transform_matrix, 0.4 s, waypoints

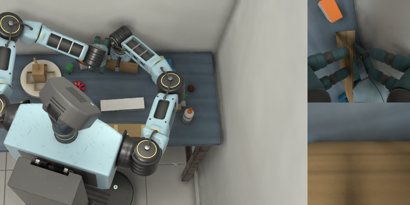R 516 -18 795, 0 0 -100, -14 99 0, 104, tips 19 -60 131, 19 60 131, -19 60 131, -19 -60 131. L 494 56 865, 47 7 -88, 87 12 47, 29, tips 19 23 109, 19 -23 110, -19 -23 109, -19 23 109. Base. Camera -336 -277 2667, 36 4 -93, 29 -96 7
right matrix: -0.990 -0.138 0.002 0.516 -0.138 0.990 0.001 -0.018 -0.002 0.001 -1.000 0.795; gripper: 0.104; thumb: 0.019 -0.060 0.131; index: 0.019 0.060 0.131; middle: -0.019 0.060 0.131; ring: -0.019 -0.060 0.131
left matrix: -0.142 0.872 0.468 0.494 0.990 0.124 0.068 0.056 0.001 0.473 -0.881 0.865; gripper: 0.029; thumb: 0.019 0.023 0.109; index: 0.019 -0.023 0.110; middle: -0.019 -0.023 0.109; ring: -0.019 0.023 0.109
base: 0.000 0.000 0.000

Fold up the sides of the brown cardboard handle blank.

right matrix: -0.990 -0.144 -0.004 0.515 -0.144 0.990 0.006 -0.019 0.003 0.007 -1.000 0.785; gripper: 0.090; thumb: 0.018 -0.058 0.132; index: 0.019 0.056 0.133; middle: -0.019 0.058 0.131; ring: -0.019 -0.055 0.132
left matrix: -0.142 0.871 0.470 0.498 0.990 0.125 0.067 0.057 -0.001 0.474 -0.880 0.863; gripper: 0.030; index: 0.019 -0.024 0.111; middle: -0.019 -0.023 0.110
